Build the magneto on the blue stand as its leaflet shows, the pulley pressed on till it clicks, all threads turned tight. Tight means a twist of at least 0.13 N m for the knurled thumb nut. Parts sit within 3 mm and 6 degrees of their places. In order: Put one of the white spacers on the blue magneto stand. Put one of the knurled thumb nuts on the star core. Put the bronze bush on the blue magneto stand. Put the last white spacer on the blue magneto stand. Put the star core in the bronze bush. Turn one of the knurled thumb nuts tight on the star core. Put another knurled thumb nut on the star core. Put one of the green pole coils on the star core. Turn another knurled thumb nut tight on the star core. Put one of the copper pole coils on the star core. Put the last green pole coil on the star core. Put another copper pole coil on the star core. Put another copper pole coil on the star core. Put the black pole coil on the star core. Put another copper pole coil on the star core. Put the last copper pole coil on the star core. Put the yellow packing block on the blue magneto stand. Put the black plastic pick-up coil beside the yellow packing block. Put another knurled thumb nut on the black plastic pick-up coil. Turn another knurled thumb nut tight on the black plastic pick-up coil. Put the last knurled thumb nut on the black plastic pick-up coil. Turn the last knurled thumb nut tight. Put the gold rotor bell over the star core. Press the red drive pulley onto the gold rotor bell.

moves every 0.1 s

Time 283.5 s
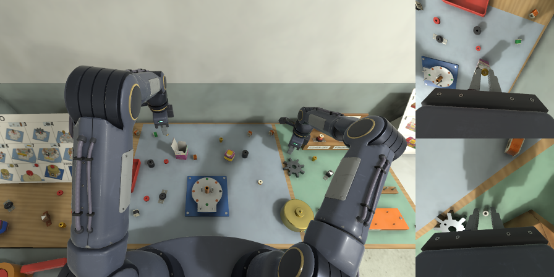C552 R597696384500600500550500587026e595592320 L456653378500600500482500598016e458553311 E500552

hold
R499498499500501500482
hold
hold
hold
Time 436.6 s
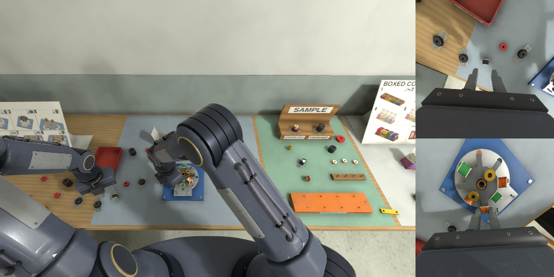C552 R463687337500600501570500429018e500567303 L406679324500600500592500538031e400552285 E500552

R501499500
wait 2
R505499503
R509499506
R509499507
R505499504
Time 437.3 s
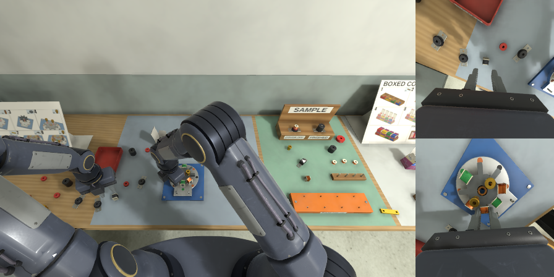C552 R465687339500600501570500429018e501567305 L406679324500600500592500538031e400552285 E500552

hold
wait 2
R501499499500500500510
R501499499500500500505
hold
hold
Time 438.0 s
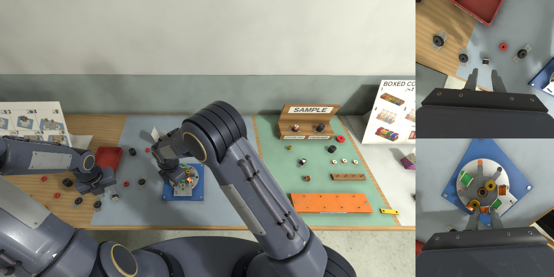C552 R466687339500600500570500429028e502567305 L406679324500600500592500538031e400552285 E500552

R501497499
R501486499
R502472499500501500508e510483494
R507460499500503500500e517475490
R516456499500505500500e522471488
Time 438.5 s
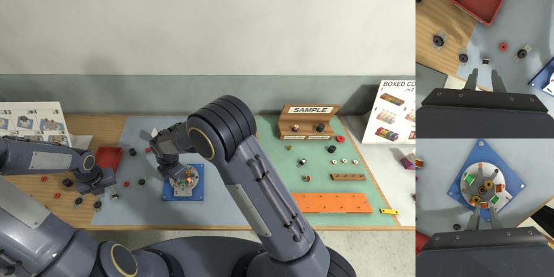C552 R467677339500600500569500428028e506561302 L406679324500600500592500538031e400552285 E500552

R537470500500507500500e528473492
R556488502500508500500e532479500
R566499503500509500500e535483504
R566500503500509500500e535486504
R567500502500509500500e537488503
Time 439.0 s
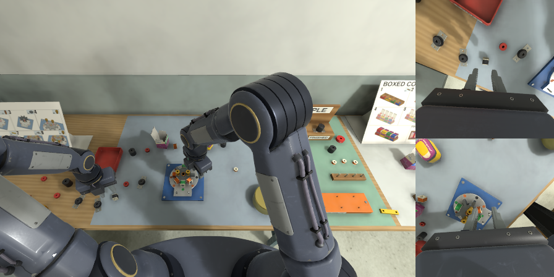C552 R493670341500600500558500418031e523549301 L406679324500600500592500538031e400552285 E500552

R566499502500509500500e536490502
R567499502500509499500e537492502 L501499499
R566499503500509499500e537494502
R568500503500509500500e537495502
R568500502500509500500e537497501
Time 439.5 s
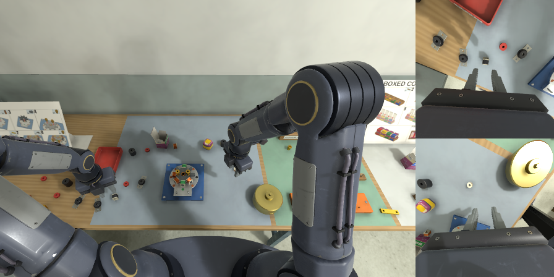C552 R528669342500600500544500410031e543545302 L406679324500600500592500538031e400552285 E500552

R566500502500509500500e536499500
R566499502500509499500e536501499
R567499503500510500500
R566499503500509500500
R566500503500509500500
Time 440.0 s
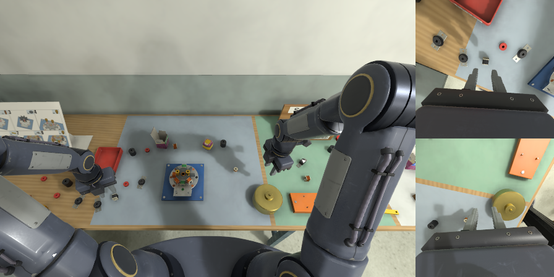C552 R562669344499600500528500404031e562545301 L406679324500600500592500538031e399552285 E500552

R566500502500509499500
R567500502500509499500
R566500502500509500500
R565501503500509500500
R562505503500509500500
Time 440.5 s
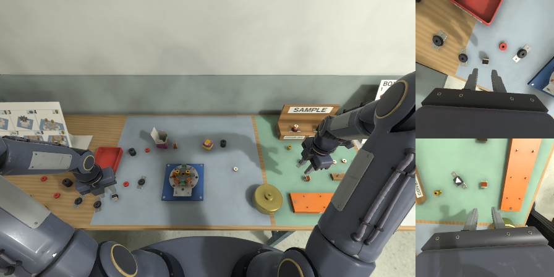C552 R596670346500600500512500401031e578550301 L406679324500600500592500538031e399552285 E500552

R541515501500507500500
R517524500
R504520500501501499500
R501512500
hold
